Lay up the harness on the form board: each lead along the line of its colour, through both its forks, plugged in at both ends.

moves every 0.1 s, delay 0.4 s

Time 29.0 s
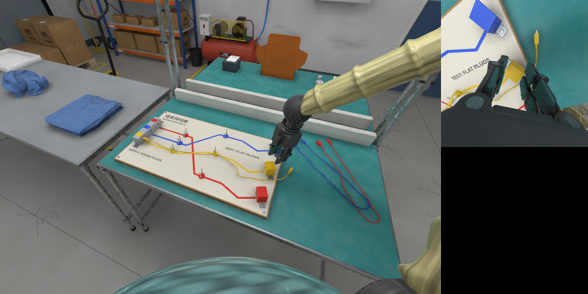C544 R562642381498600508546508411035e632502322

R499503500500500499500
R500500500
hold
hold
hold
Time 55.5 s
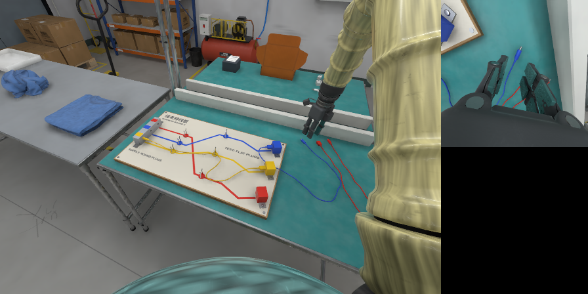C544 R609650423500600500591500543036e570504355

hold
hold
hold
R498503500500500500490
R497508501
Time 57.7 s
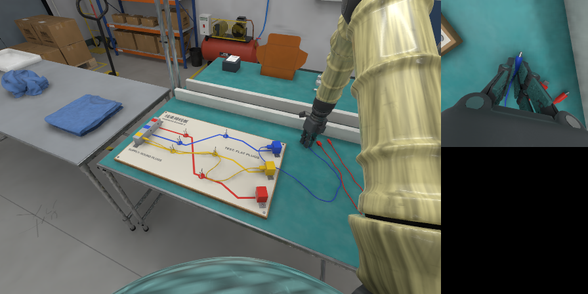C544 R608665424500600501592500538010e571512359

Re522497494
R500499500e521498494
R500492500e513494494
R500483500e503488492
R496467497501499499500e497477486
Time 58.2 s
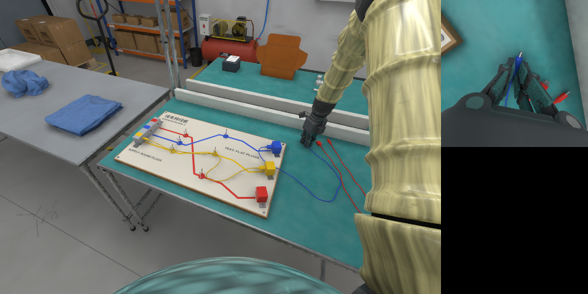C544 R608665424500600501592500538010e577511358

R493453494502499499500
R480456483507497498500
R465471470513494496500
R456484462515493496500
R453491460512493497500
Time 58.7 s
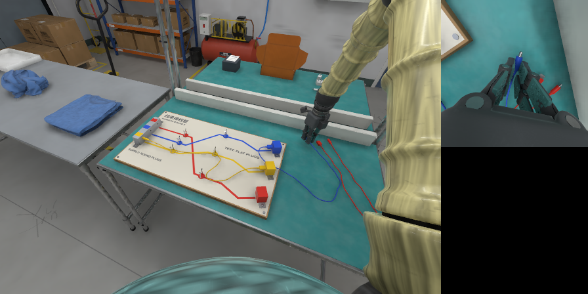C544 R607652423500600503592499539010e581500350

R453497459506492498500
R453502460501492499500
R448505469498492500500
R443506481497491501500
R441506499498491502500
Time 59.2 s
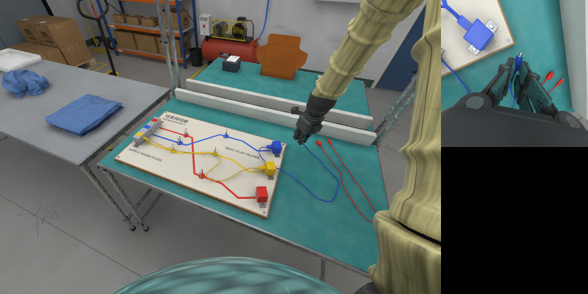C544 R584643403504597524586484549010e569480335

R440507513500492502500
R442506523501492501500
R444504528501492501500e473512511
R449502533501492501500
R456501538500493501500
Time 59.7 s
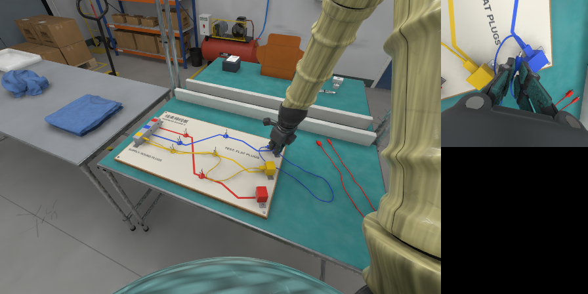C544 R557645396500597523578485561010e556478334

R461500542499493501500
R464498544500493500500
R465498540501495500500
R465498535503497501500
R465498531504499502500
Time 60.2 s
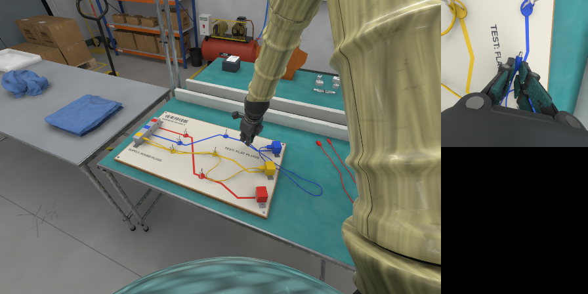C544 R529647413497597523568485572010e539485339

R466499528504500502500
R469502525504500502500e486515507
R473507522503500502500e490517509
R482514516e492517510
R489519508501499501500e494517511
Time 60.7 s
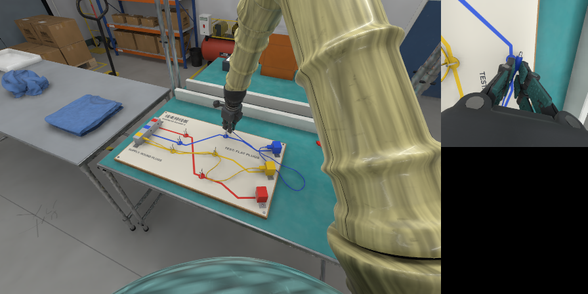C544 R510647433494597525564484575010e527495345

R484517499502493499500e495512506
R475511491502484496500e495506502
R464500483502475494500e492497495
R456492477503468493500e490491490
R453488473503464492500e488488487
